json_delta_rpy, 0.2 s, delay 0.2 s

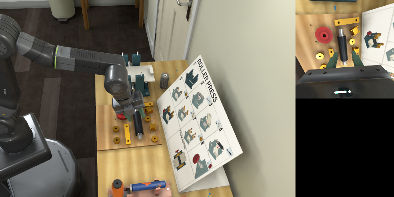R 514 -314 79, 28 -12 -95, 87 -39 31, 44. Base. Camera 198 -833 937, 37 52 -77, 85 -52 5

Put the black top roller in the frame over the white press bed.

{"arm": {"position": {"x": 2.0, "y": -0.5, "z": -13.2}}}
